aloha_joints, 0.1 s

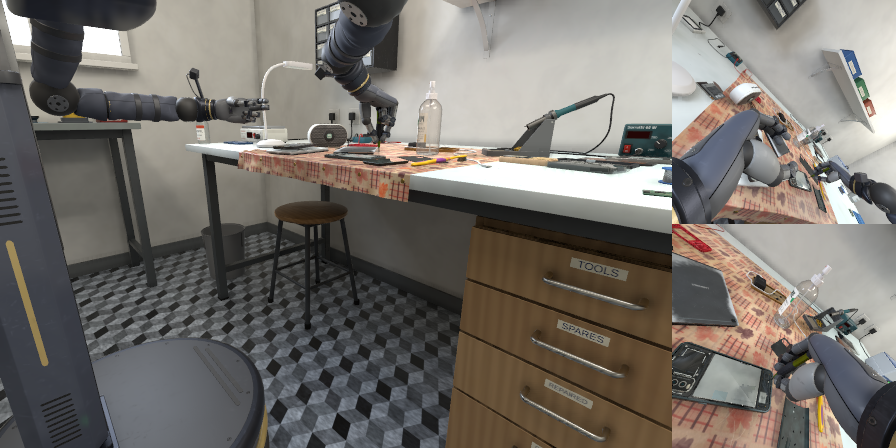R joints 48 34 -73 97 11 -69 76, 597 -132 816, 18 0 -98, 98 -10 18, 2, tips 16 39 123, 24 58 125, 6 54 124, -10 43 56, -22 41 51. L joints -17 28 6 103 121 -36 -3, 470 230 905, 29 -96 0, -96 -29 0, 35, tips 15 -22 124, 24 -72 125, 6 -72 125, -10 -40 66, -22 -39 59. Torso joints 702. Base. Camera -68 -724 856, 63 72 -29, 75 -66 0
[-0.290, 0.480, 0.113, 1.804, 2.110, -0.624, -0.058, 0.36, 0.015, -0.022, 0.124, 0.024, -0.072, 0.125, 0.006, -0.072, 0.125, -0.010, -0.040, 0.066, -0.022, -0.039, 0.059, 0.846, 0.594, -1.268, 1.698, 0.190, -1.196, 1.319, 0.02, 0.016, 0.039, 0.123, 0.024, 0.058, 0.125, 0.006, 0.054, 0.124, -0.010, 0.043, 0.056, -0.022, 0.041, 0.051, 0.702, 0.000, 0.000, 0.000]

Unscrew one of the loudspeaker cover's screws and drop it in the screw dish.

[-0.285, 0.478, 0.110, 1.795, 2.109, -0.625, -0.061, 0.36, 0.016, -0.022, 0.124, 0.024, -0.071, 0.125, 0.006, -0.072, 0.125, -0.010, -0.040, 0.066, -0.021, -0.039, 0.059, 0.874, 0.662, -1.318, 1.684, 0.279, -0.986, 1.181, 0.00, 0.016, 0.055, 0.117, 0.021, 0.048, 0.121, 0.006, 0.050, 0.122, -0.010, 0.044, 0.055, -0.021, 0.041, 0.051, 0.703, 0.000, 0.000, 0.000]
